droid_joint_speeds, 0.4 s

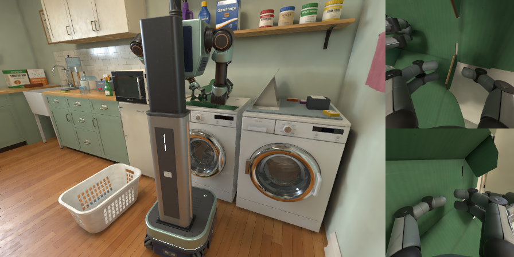R joints 14 -7 88 42 -88 -73, 530 -21 879, 17 75 -64, 13 63 77, 12, tips 0 -15 129, 12 15 131, -12 14 130. L joints 37 -10 68 17 -98 -96, 608 57 899, 6 -43 -90, 27 88 -40, 39, tips 0 30 130, 12 -27 130, -12 -27 131. Torso joints 745. Base. Camera -889 -419 1195, 88 33 -35, 34 -94 -3

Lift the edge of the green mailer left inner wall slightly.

[0.00, 0.00, 0.00, 0.00, 0.00, 0.00, 0.80, 0.000, 0.000, 0.000, 0.000, 0.000, 0.000, 0.000, 0.000, 0.000, 0.00, 0.05, 0.20, 0.07, -0.19, 0.20, 0.69, 0.000, -0.002, -0.003, 0.000, 0.000, 0.000, 0.000, 0.000, 0.000, 0.000, 0.000, 0.000, 0.000]
